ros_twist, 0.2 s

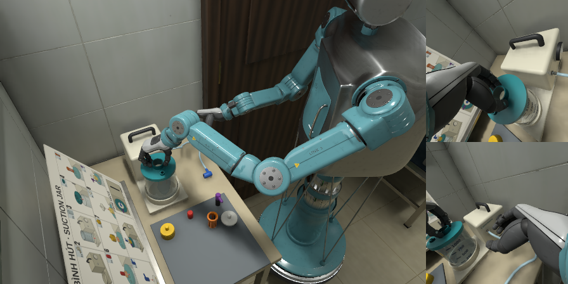R 542 -3 920, 47 73 -50, 84 -54 0, 30, tips 15 24 124, 21 70 125, 4 70 126. L 642 161 938, 0 -2 -100, -100 2 0, 34, tips 15 -22 124, 21 -71 125, 4 -71 125. Base. Camera 419 806 1687, 4 -71 -70, -100 -7 1

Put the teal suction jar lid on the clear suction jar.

right_twist: {linear: {x: 0.000, y: 0.000, z: 0.000}, angular: {x: 0.00, y: 0.00, z: 0.00}}
right_gripper: {position: 0.031}
right_thumb: {thumb_x: 0.000, thumb_y: 0.000, thumb_z: 0.000}
right_index: {index_x: 0.000, index_y: 0.000, index_z: 0.000}
right_middle: {middle_x: 0.000, middle_y: 0.000, middle_z: 0.000}
left_twist: {linear: {x: 0.000, y: 0.000, z: 0.046}, angular: {x: 0.00, y: 0.00, z: 0.00}}
left_gripper: {position: 0.042}
left_thumb: {thumb_x: 0.000, thumb_y: 0.026, thumb_z: 0.000}
left_index: {index_x: 0.000, index_y: -0.027, index_z: 0.000}
left_middle: {middle_x: 0.000, middle_y: -0.025, middle_z: 0.001}
cmd_vel: {linear: {x: 0.000, y: 0.000}, angular: {z: 0.00}}
